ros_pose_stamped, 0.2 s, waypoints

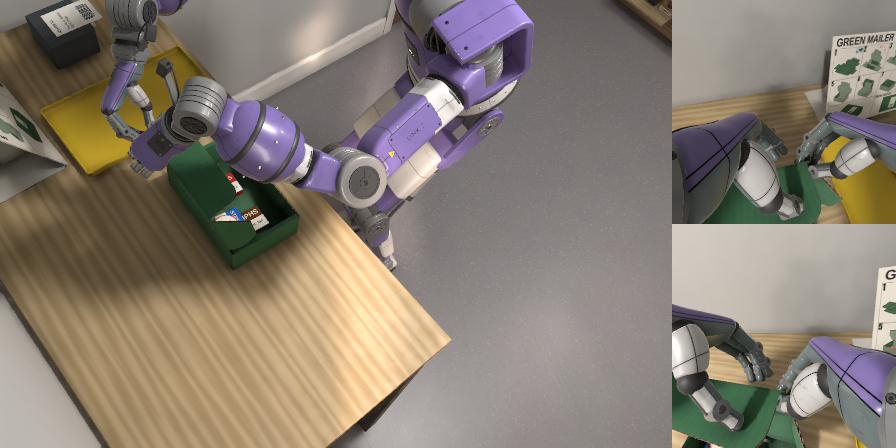R 634 23 215, -29 60 -74, 96 17 -24, 1, tips 14 38 124, 19 54 125, 2 53 125, -12 48 122. L 622 57 239, -25 -57 -78, -89 -19 42, 58, tips 14 -9 124, 21 -82 126, 4 -82 126, -13 -83 122. Base. Camera 758 766 1201, -32 -39 -87, -88 45 13
right_pose: {position: {x: 0.6339, y: 0.0234, z: 0.2151}, orientation: {x: -0.632, y: -0.687, z: -0.133, w: 0.332}}
right_gripper: {position: 0.0007}
right_thumb: {thumb_x: 0.0142, thumb_y: 0.0379, thumb_z: 0.1243}
right_index: {index_x: 0.0191, index_y: 0.0538, index_z: 0.1245}
right_middle: {middle_x: 0.0017, middle_y: 0.0535, middle_z: 0.1249}
right_ring: {ring_x: -0.0120, ring_y: 0.0484, ring_z: 0.1219}
left_pose: {position: {x: 0.6220, y: 0.0572, z: 0.2388}, orientation: {x: 0.769, y: -0.547, z: 0.070, w: 0.323}}
left_gripper: {position: 0.0583}
left_thumb: {thumb_x: 0.0143, thumb_y: -0.0091, thumb_z: 0.1244}
left_index: {index_x: 0.0206, index_y: -0.0824, index_z: 0.1256}
left_middle: {middle_x: 0.0039, middle_y: -0.0823, middle_z: 0.1257}
left_ring: {ring_x: -0.0126, ring_y: -0.0832, ring_z: 0.1219}
base: {forward: 0.0000, left: 0.0000, turn_left: 0.000}

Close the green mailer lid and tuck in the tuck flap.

right_pose: {position: {x: 0.6341, y: 0.0240, z: 0.2149}, orientation: {x: -0.633, y: -0.687, z: -0.133, w: 0.333}}
right_gripper: {position: 0.0043}
right_thumb: {thumb_x: 0.0142, thumb_y: 0.0360, thumb_z: 0.1243}
right_index: {index_x: 0.0191, index_y: 0.0568, index_z: 0.1245}
right_middle: {middle_x: 0.0017, middle_y: 0.0564, middle_z: 0.1249}
right_ring: {ring_x: -0.0120, ring_y: 0.0523, ring_z: 0.1219}
left_pose: {position: {x: 0.6225, y: 0.0578, z: 0.2359}, orientation: {x: 0.770, y: -0.548, z: 0.070, w: 0.320}}
left_gripper: {position: 0.0410}
left_thumb: {thumb_x: 0.0116, thumb_y: -0.0162, thumb_z: 0.1234}
left_index: {index_x: 0.0206, index_y: -0.0828, index_z: 0.1256}
left_middle: {middle_x: 0.0039, middle_y: -0.0827, middle_z: 0.1256}
left_ring: {ring_x: -0.0126, ring_y: -0.0830, ring_z: 0.1218}
base: {forward: -0.0001, left: 0.0001, turn_left: 0.000}
